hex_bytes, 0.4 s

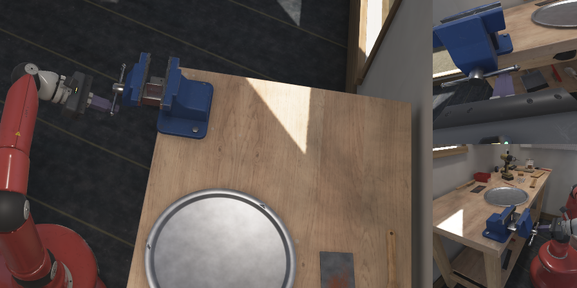R -145 1521 895, 92 38 -12, -13 0 -99, 0. Camera 2435, 7 88 47, 100 -8 0

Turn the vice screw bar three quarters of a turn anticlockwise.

9F576E742801800800FFF
